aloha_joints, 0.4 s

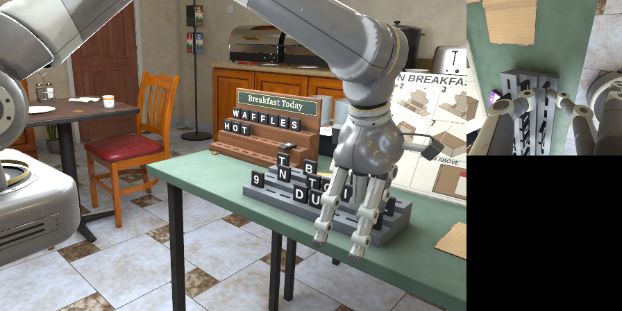R joints -5 50 -65 105 55 68 73, 545 -361 63, 32 -2 -95, -95 5 -32, 8, tips 0 -17 176, 30 122 160, 0 14 179, -30 124 157. Torso joints 652. Base. Camera -73 -571 340, 72 63 -29, 66 -75 1
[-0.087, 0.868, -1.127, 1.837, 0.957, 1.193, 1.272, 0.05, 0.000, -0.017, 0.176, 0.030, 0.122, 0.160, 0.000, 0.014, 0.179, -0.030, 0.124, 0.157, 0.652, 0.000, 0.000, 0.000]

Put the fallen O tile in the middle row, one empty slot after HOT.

[-0.090, 0.865, -1.130, 1.837, 0.952, 1.196, 1.275, 0.00, 0.000, -0.013, 0.174, 0.030, 0.118, 0.163, 0.000, 0.008, 0.176, -0.030, 0.115, 0.165, 0.652, 0.000, 0.000, 0.000]
